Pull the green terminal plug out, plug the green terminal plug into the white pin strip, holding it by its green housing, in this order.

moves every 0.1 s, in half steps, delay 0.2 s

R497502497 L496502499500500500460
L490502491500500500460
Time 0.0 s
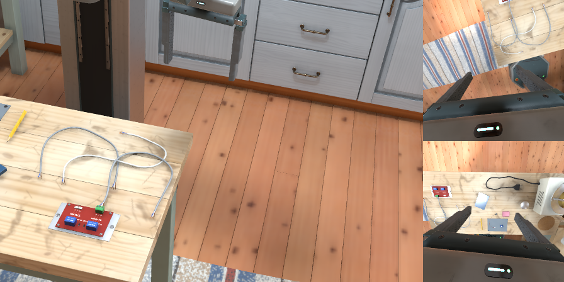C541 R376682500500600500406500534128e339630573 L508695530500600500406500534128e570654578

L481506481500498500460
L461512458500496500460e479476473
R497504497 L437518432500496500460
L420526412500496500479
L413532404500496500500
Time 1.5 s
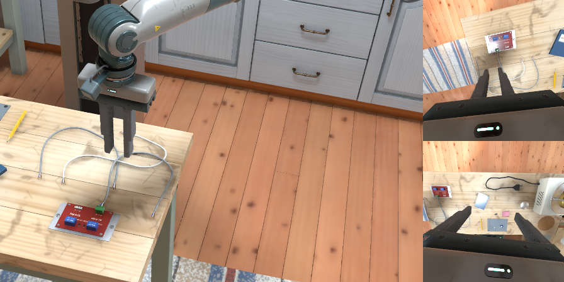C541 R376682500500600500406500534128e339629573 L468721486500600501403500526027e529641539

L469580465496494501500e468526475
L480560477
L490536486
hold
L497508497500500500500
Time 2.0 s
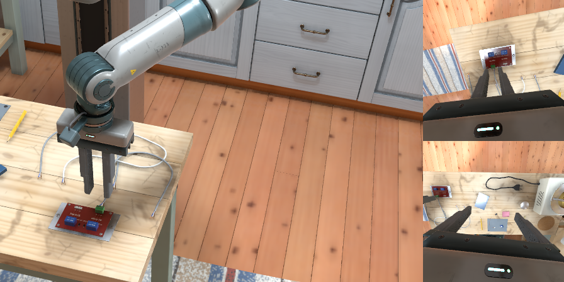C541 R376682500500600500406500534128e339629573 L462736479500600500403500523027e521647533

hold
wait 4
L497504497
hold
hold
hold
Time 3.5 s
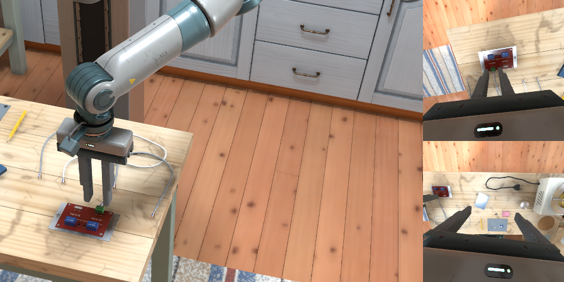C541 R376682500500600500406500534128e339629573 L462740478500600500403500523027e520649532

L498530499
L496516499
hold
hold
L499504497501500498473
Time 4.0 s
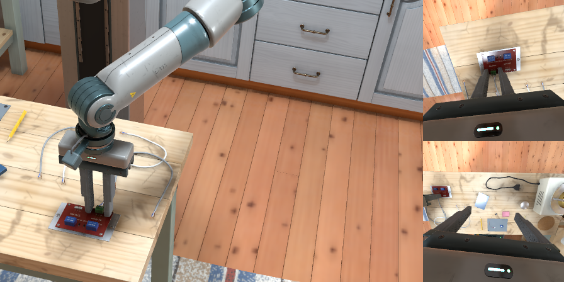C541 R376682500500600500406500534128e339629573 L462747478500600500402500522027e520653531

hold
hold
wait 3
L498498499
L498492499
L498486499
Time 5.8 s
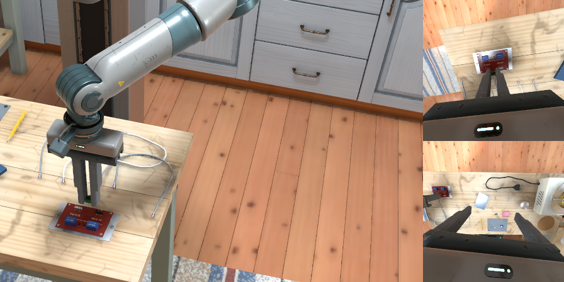C541 R376682500500600500406500534128e339629573 L456741479500600500402500522014e516650530

L478512504
L487512500
L494510500
hold
hold
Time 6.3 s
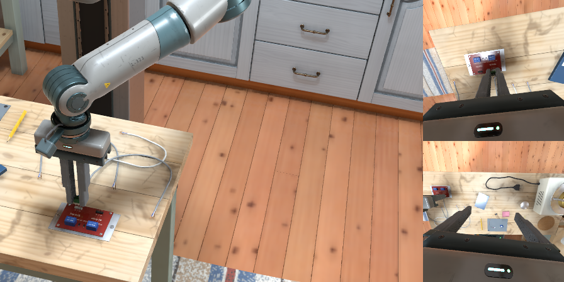C541 R376682500500600500406500534128e339629573 L451743480500600500402500522014e514651529

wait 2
L497506497
L497510497
L497514497
L499516497
L498516499
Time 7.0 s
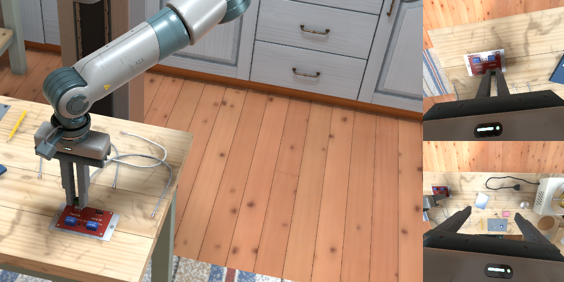C541 R376682500500600500406500534128e339629573 L451744480500600500402500522014e513652529

L499518497
L499520497
L499524497
L499528497
L499530497
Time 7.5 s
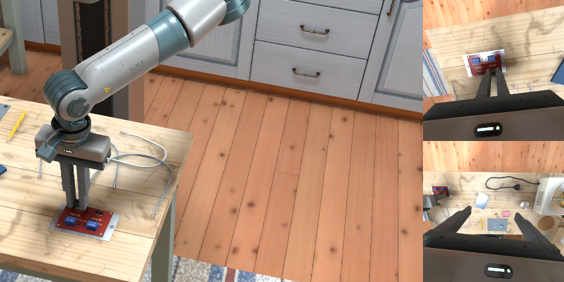C541 R376682500500600500406500534128e339629573 L451746480500600500402500522014e513653529

L499528497
L499504497
hold
hold
hold
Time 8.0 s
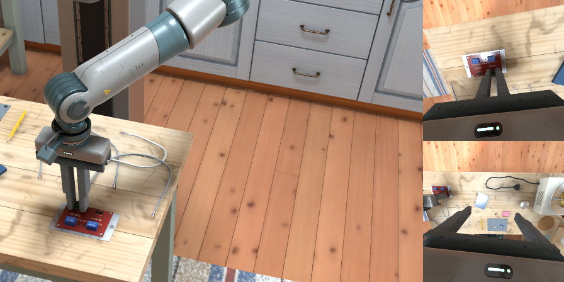C541 R376682500500600500406500534128e339630573 L451747480500600500402500522014e513654529

hold
hold
L497502497
L497500497
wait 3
L499500497500500500513
hold
hold
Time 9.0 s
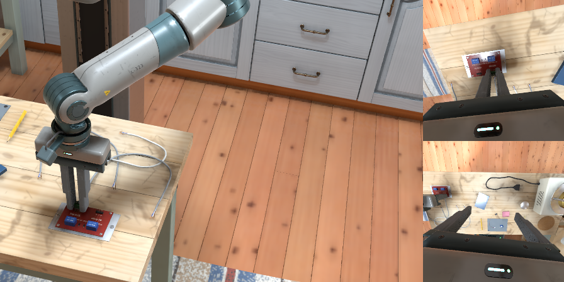C541 R376682500500600500406500534128e339629573 L451747480500600500402500522014e513653529

L498502499
L498496499
L498486499
L496468499
L498450499
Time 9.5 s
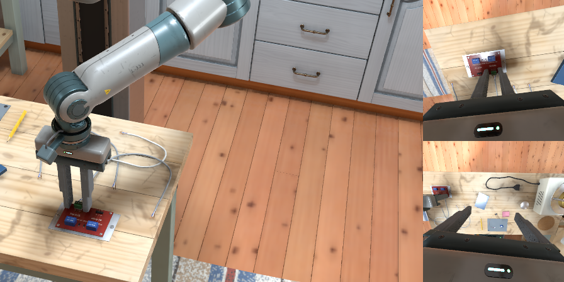C541 R376682500500600500406500534128e339629573 L451745480500600500402500522027e514653529

L499432497
L499420497e512452516
L496414499
L496418499
L496434499
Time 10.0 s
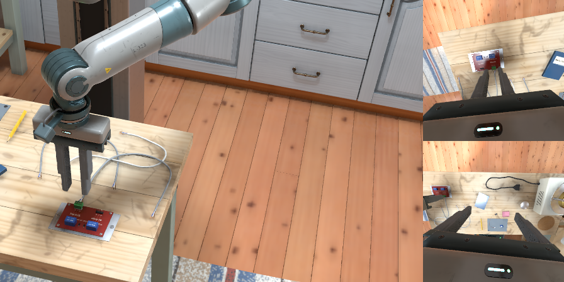C541 R376682500500600500406500534128e339630573 L451730480500600500402500522027e515646531

L499452497
L499472497
hold
hold
hold
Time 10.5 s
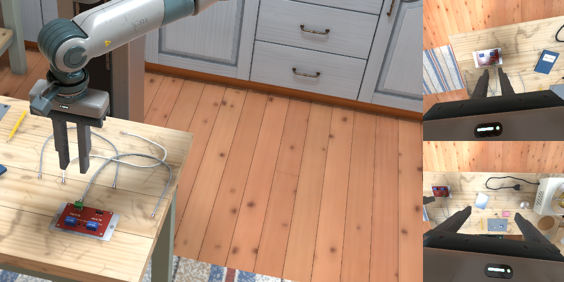C541 R376682500500600500406500534128e339630573 L451720480500600500402500522027e515641532

hold
hold
hold
hold
hold
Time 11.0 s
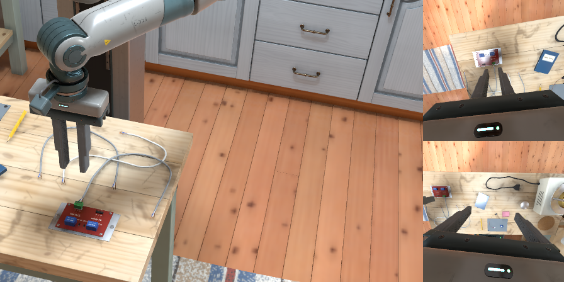C541 R376682500500600500406500534128e339630573 L451719480500600500402500522027e515641532

hold
hold
L498502499
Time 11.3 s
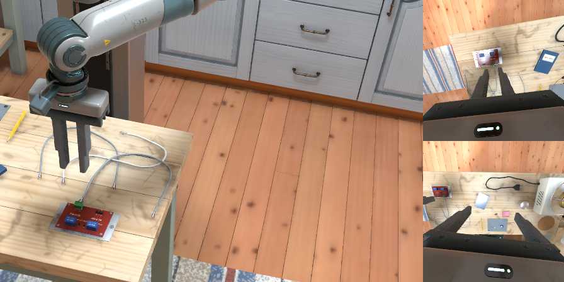C541 R376682500500600500406500534128e339630573 L451719480500600500402500522027e515641532

done
